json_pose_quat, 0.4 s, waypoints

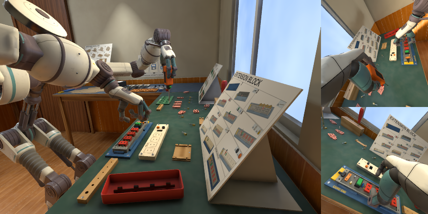R 636 -29 69, 1 3 -100, 99 12 1, 29, tips 24 23 136, 24 92 136, 9 54 90. L 703 288 241, -1 0 -100, -64 77 1, 36, tips 22 -29 153, 30 -85 154, 6 -86 154. Base. Camera 975 -629 329, -32 90 -28, 95 32 -6
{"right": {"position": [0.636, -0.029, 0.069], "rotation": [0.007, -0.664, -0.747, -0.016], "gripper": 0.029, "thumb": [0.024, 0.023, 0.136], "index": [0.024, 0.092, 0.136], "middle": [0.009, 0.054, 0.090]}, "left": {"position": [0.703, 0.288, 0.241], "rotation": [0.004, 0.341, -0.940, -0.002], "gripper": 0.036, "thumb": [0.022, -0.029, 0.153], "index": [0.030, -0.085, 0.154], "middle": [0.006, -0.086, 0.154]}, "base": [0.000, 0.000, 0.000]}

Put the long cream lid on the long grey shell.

{"right": {"position": [0.684, -0.039, 0.093], "rotation": [0.000, -0.668, -0.744, 0.004], "gripper": 0.034, "thumb": [0.024, 0.020, 0.138], "index": [0.023, 0.096, 0.140], "middle": [0.009, 0.054, 0.093]}, "left": {"position": [0.703, 0.288, 0.242], "gripper": 0.021, "thumb": [0.025, -0.060, 0.144], "index": [0.029, -0.066, 0.149], "middle": [0.006, -0.074, 0.150]}}
